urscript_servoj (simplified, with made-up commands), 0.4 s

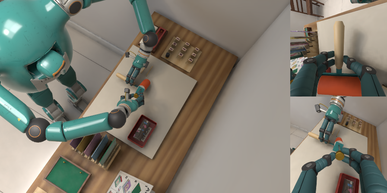R joints 86 16 -58 60 108 -68 12, 480 188 177, -21 69 -69, 80 53 28, 11, tips 0 -14 143, 12 14 146, -12 14 145. L joints 16 75 -19 111 112 -54 -61, 389 255 76, 19 -71 -68, -15 66 -74, 15, tips 0 17 145, 12 -15 146, -12 -14 146. Torso joints 483. Base. Camera 740 -150 1412, -17 28 -94, 72 69 7
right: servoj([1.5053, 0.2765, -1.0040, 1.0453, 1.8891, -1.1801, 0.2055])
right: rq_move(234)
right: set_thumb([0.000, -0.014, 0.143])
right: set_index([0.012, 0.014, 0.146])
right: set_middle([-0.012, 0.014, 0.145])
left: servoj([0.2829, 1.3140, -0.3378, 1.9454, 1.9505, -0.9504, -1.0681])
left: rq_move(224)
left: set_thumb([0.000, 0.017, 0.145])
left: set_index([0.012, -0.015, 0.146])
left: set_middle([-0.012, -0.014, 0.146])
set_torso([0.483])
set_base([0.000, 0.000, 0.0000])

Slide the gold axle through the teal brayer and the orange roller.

right: servoj([1.4959, 0.2065, -1.0250, 0.9929, 1.8581, -1.1453, 0.1968])
right: rq_move(255)
right: set_thumb([0.000, 0.008, 0.132])
right: set_index([0.012, -0.006, 0.137])
right: set_middle([-0.012, -0.005, 0.137])
left: servoj([0.2801, 1.3153, -0.3353, 1.9477, 1.9505, -0.9473, -1.0697])
left: rq_move(254)
left: set_thumb([0.000, -0.012, 0.130])
left: set_index([0.012, 0.007, 0.136])
left: set_middle([-0.012, 0.006, 0.137])
